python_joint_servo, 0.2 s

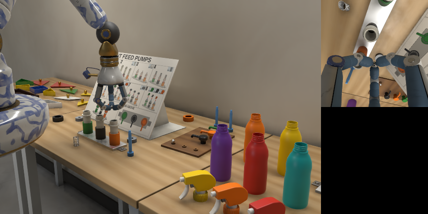R joints -32 38 -44 124 48 36 -41, 437 -32 115, 1 0 -100, 100 -9 1, 8, tips 0 -12 132, 11 6 132, -10 6 132. Torso joints 584. Base. Camera -231 -952 435, 67 69 -27, 71 -70 -1
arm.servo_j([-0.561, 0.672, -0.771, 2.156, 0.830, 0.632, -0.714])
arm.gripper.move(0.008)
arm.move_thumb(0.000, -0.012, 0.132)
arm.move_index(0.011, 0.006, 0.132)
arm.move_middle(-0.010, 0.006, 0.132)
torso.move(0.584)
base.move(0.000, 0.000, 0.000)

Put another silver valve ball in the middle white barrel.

arm.servo_j([-0.642, 0.638, -0.755, 2.228, 0.846, 0.589, -0.658])
arm.gripper.move(0.000)
arm.move_thumb(0.000, -0.011, 0.131)
arm.move_index(0.006, 0.004, 0.129)
arm.move_middle(-0.005, 0.004, 0.129)
